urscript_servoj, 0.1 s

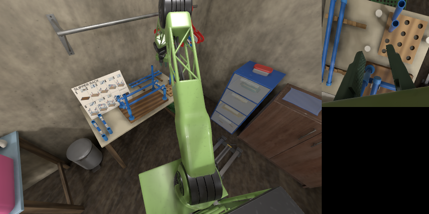R joints 10 48 85 -22 29 48, 1026 -210 266, 28 -24 -93, -64 -77 0, 38. Torso joints 711. Base. Camera 14 169 890, 62 -22 -75, -33 -95 0
servoj([0.1692, 0.8440, 1.4894, -0.3876, 0.5122, 0.8326])
rq_move(161)
set_torso([0.711])
set_base([0.000, 0.000, 0.0000])

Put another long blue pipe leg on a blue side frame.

servoj([0.1977, 0.8848, 1.4811, -0.5443, 0.4741, 1.0579])
set_base([0.000, 0.000, -0.0001])
